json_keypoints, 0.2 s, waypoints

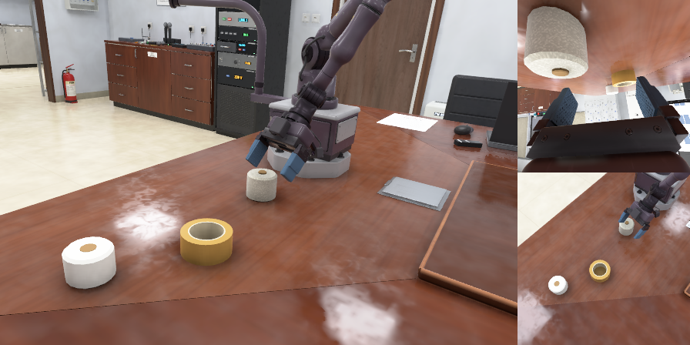R 322 67 98, 63 -14 -77, 20 98 -1, 94. Camera 967 458 374, -78 -51 -36, -56 82 6
{"arm": {"points": [246.9, 83.1, 190.0, 310.8, 11.0, 98.4, 334.0, 122.6, 97.7]}}

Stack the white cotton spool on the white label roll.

{"arm": {"points": [237.5, 90.2, 189.6, 290.7, 10.0, 98.0, 330.1, 116.9, 98.1]}}
